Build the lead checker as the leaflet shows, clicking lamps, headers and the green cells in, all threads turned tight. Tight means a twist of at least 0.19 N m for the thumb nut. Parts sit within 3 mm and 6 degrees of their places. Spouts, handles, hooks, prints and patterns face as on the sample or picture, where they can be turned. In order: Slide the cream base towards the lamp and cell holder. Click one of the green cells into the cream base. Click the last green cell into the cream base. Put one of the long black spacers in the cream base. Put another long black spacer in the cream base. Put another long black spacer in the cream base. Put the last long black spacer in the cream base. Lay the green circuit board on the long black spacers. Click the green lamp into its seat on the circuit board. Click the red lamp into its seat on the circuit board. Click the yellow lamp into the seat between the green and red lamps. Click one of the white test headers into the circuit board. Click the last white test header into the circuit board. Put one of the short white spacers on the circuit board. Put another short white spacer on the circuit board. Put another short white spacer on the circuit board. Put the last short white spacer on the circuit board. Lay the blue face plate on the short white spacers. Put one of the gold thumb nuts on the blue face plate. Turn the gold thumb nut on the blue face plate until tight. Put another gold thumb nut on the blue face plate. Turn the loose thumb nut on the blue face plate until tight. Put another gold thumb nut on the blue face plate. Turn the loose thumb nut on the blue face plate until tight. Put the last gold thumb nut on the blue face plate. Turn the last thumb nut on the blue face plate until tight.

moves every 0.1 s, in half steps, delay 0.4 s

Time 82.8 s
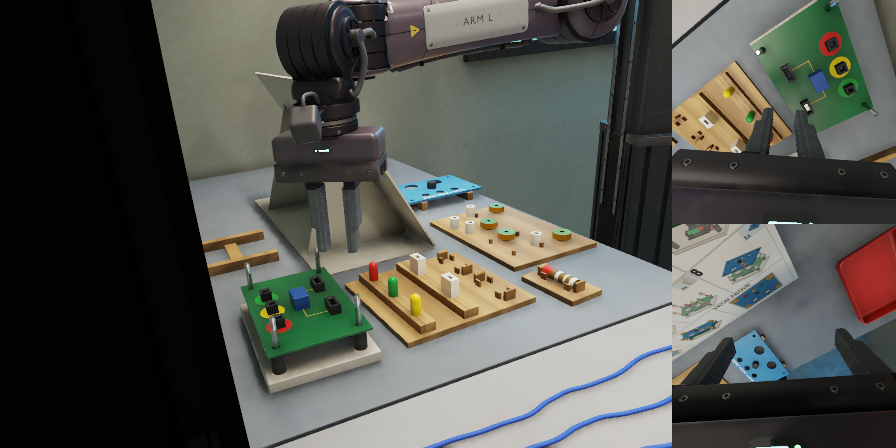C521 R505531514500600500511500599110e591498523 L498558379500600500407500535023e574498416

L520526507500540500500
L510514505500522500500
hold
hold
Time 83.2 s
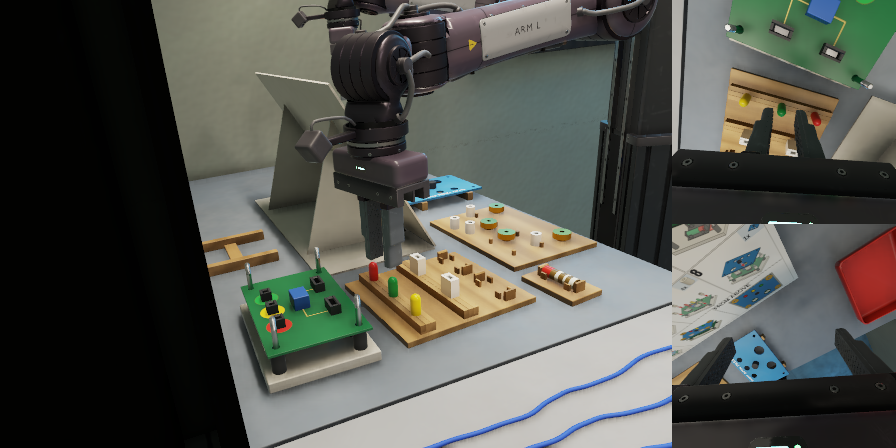C521 R504531514500600500511500599110e591498523 L509566384500600500447500585023e588499424

hold
L502512500
L500528500500498500496
L500532500
L500526502
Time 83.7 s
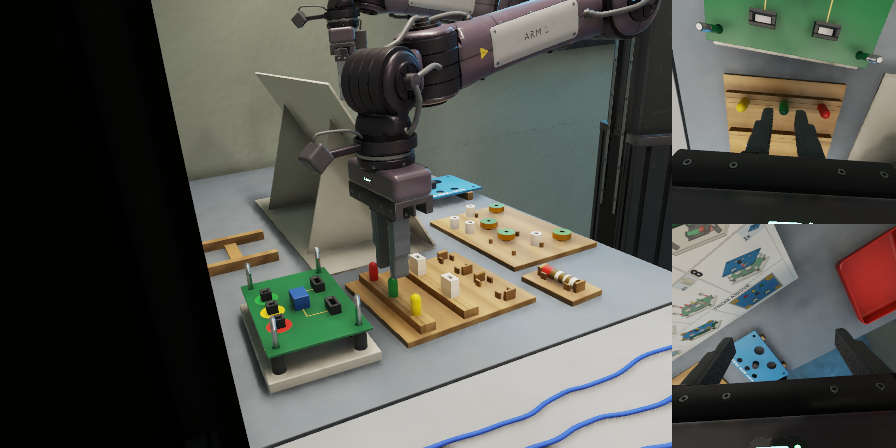C521 R504531514500600500511500599110e591498523 L511568385500600500460500591023e590499425

L502514502
hold
hold
L502498500500500500481
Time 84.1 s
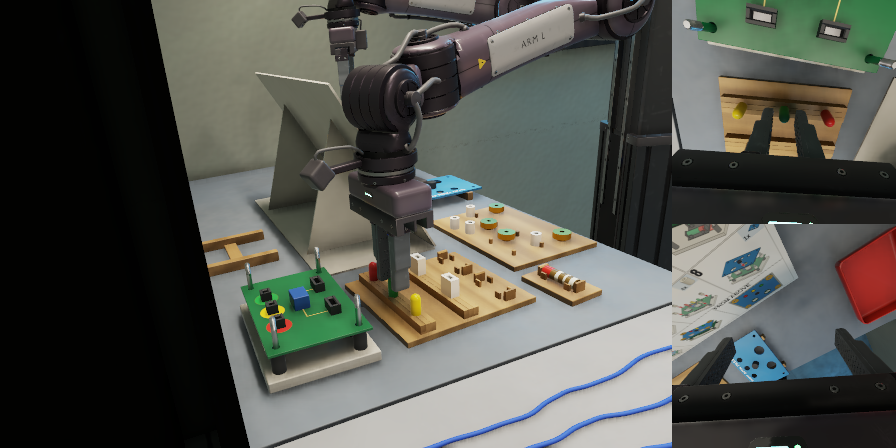C521 R504531514500600500511500599110e591498523 L511574384500600500459500591023e588499426

hold
hold
hold
hold
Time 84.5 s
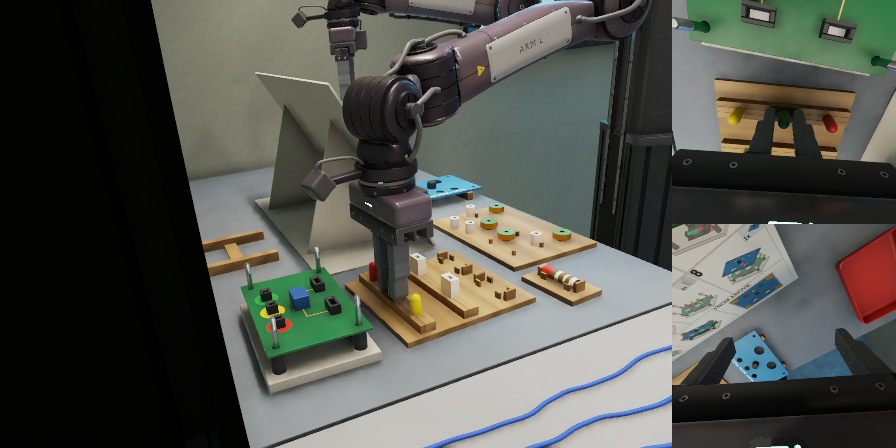C521 R504531514500600500511500599110e591498523 L510576385500600500459500591019e587499426

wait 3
L502500500
hold
hold
L502480500
L500458500500502500500
L496440500500514502500
L488432499500526502500
L465438489500534502500
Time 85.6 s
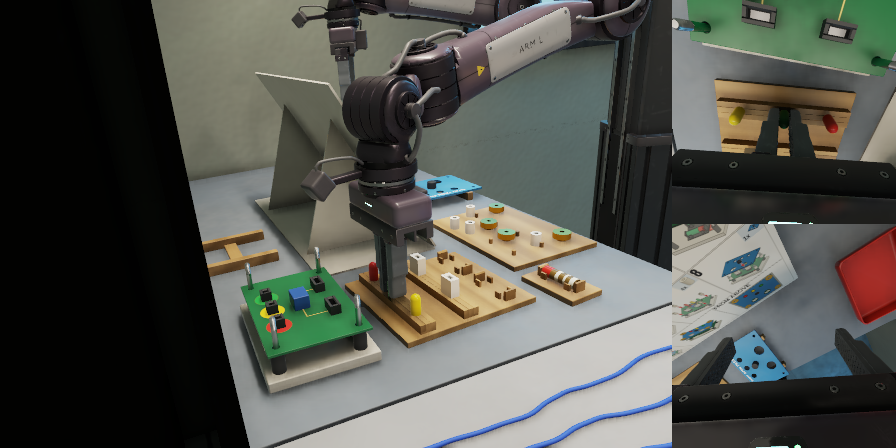C521 R505531514500600500511500599110e591498523 L510576384500600500459500591010e587499426

L439450480500534502500
L414468472500522500500
L398484470500506498500
L395496480500488498500
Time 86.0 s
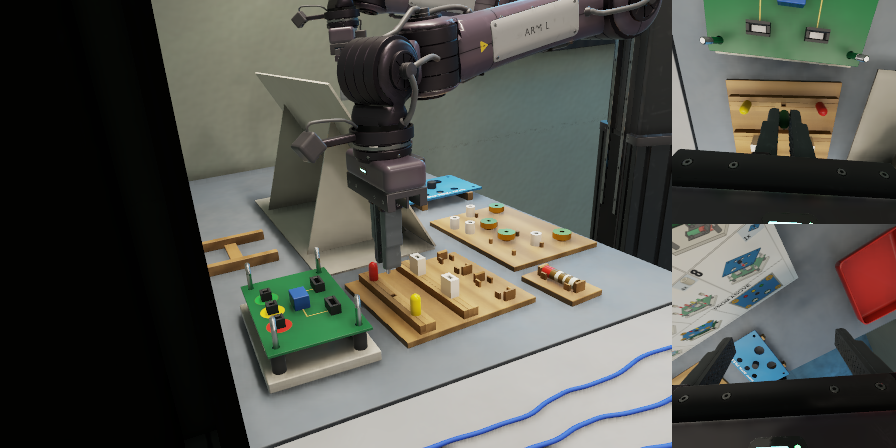C521 R504531514500600500511500599110e591498523 L509564384499600500468500595010e590499424

L402502493500476500500
L428502503498476500500
L455500507498480502500
L480500505500488502500
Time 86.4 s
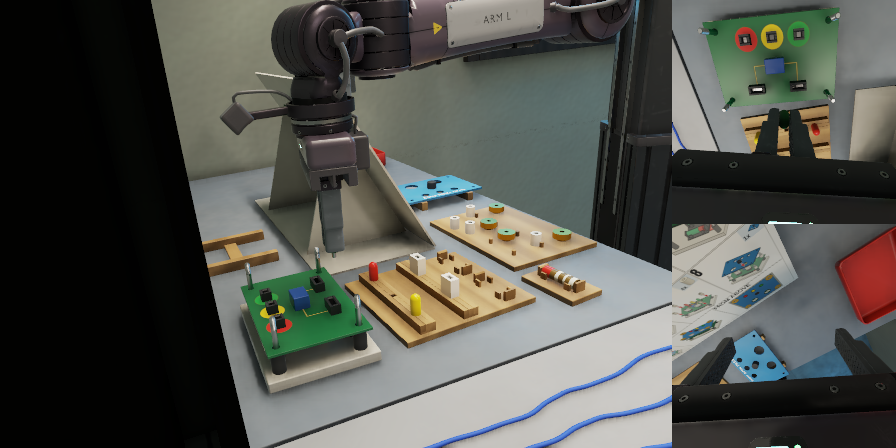C521 R504531514500600500511500599110e591498523 L491557378500600500484500599010e573498416

hold
hold
hold
hold
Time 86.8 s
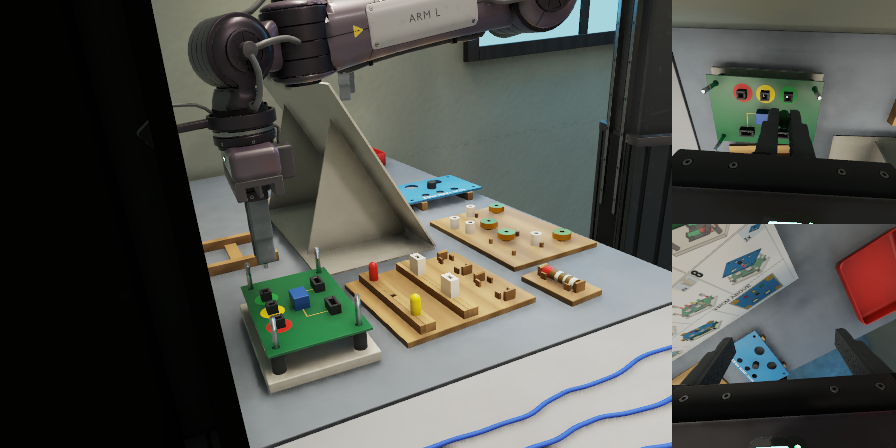C521 R504532514500600500511500599110e591498523 L474558378501600500468501595010e557493411

hold
L502498504
hold
L502498504
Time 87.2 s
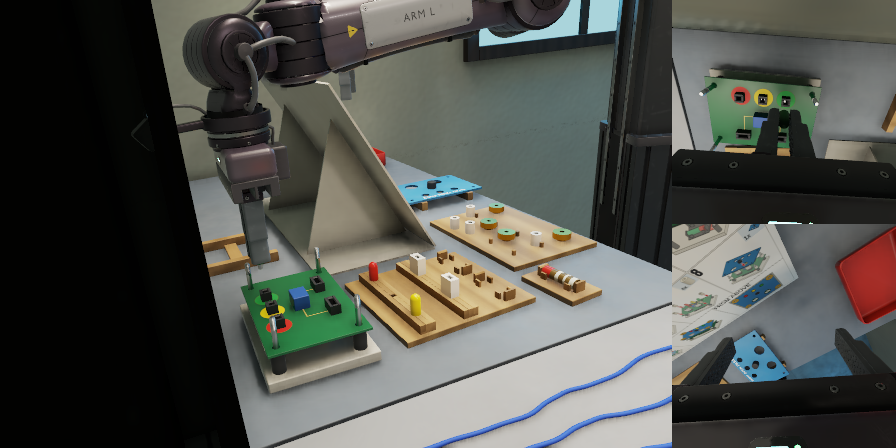C521 R504531514500600500511500599110e591498523 L473558378500600500466500594010e556493412

hold
hold
hold
L504510502
L506522502
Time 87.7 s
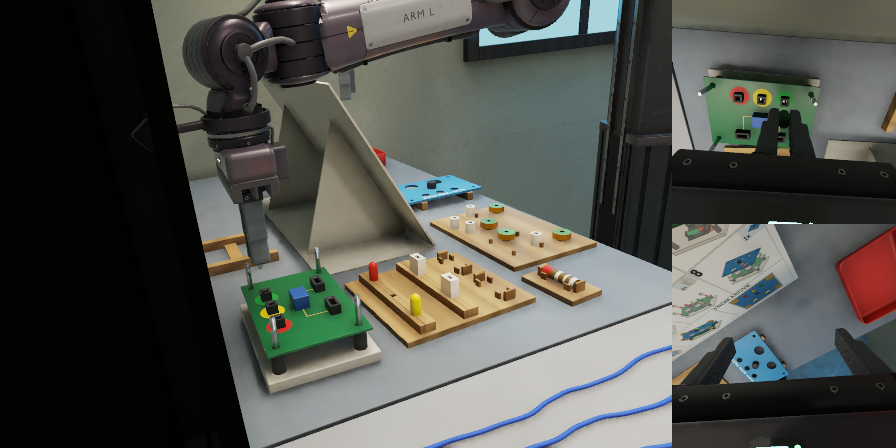C521 R504531514500600500511500599110e591498523 L473558378500600500466500594010e556493412

L504528502
L502526502
L502520502
L504514502
